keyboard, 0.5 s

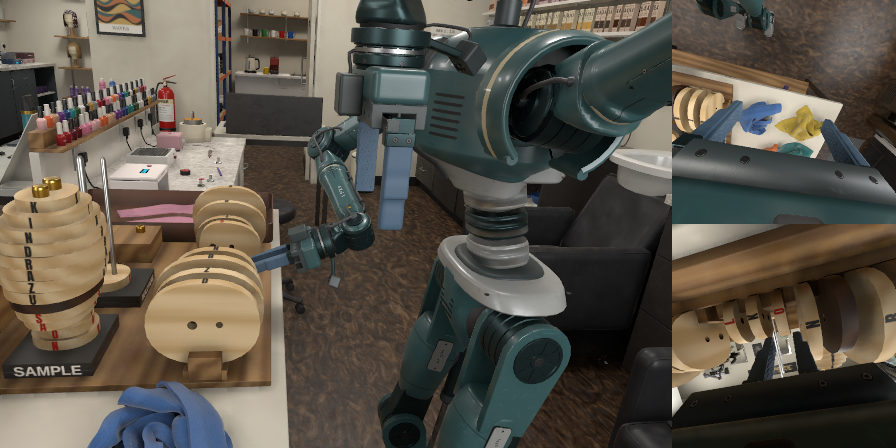R -130 412 890, -93 34 -11, 12 0 -99, 26. L 48 133 461, 0 100 0, 13 0 -99, 110. Base. Camera 1324, 2 34 94, 100 -6 0

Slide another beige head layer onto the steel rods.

R> a45 f18 s6
